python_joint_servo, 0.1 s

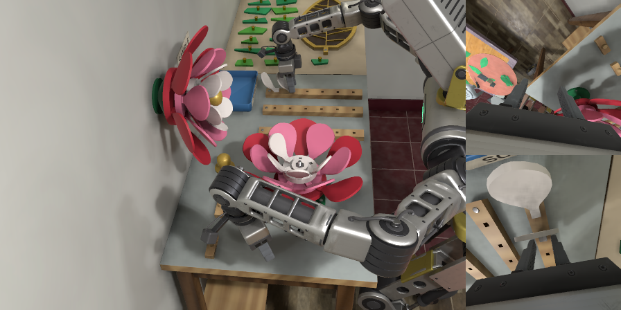R joints 101 46 -119 64 108 -84 6, 514 -379 43, -15 -2 -99, 13 -99 0, 31. L joints 131 62 -124 79 -62 106 52, 415 407 212, -19 -14 -97, 61 -79 0, 60. Torso joints 308. Base. Camera 209 1012 1086, 27 -67 -69, -95 -28 -10
right.servo_j([1.769, 0.799, -2.072, 1.111, 1.879, -1.467, 0.109])
right.gripper.move(0.031)
left.servo_j([2.293, 1.087, -2.167, 1.378, -1.085, 1.848, 0.909])
left.gripper.move(0.060)
torso.move(0.308)
base.move(0.000, 0.000, 0.000)

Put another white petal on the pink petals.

right.servo_j([1.752, 0.797, -2.069, 1.108, 1.875, -1.453, 0.108])
